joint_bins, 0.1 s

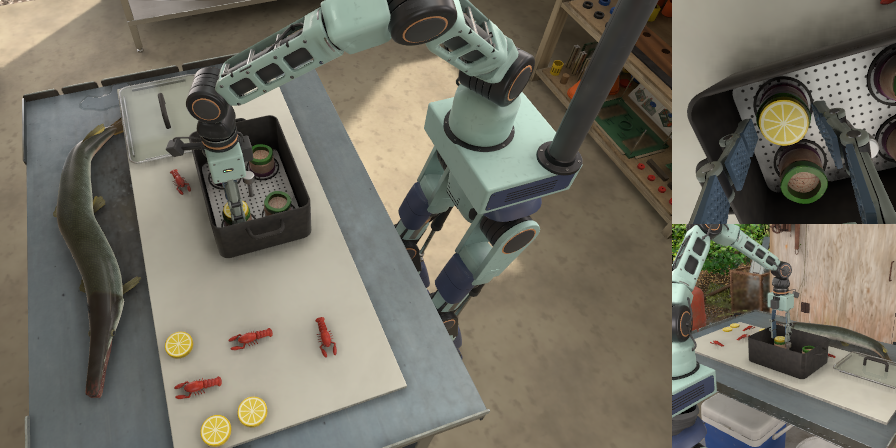R joints -26 43 -39 92 31 56 -22, 566 -8 100, 0 0 -100, -2 -100 0, 61. Torso joints 429. Base. Camera 609 697 957, -21 -56 -81, -94 33 1

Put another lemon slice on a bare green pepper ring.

127 125 126 124 125 135 131 122 128 128 128 128
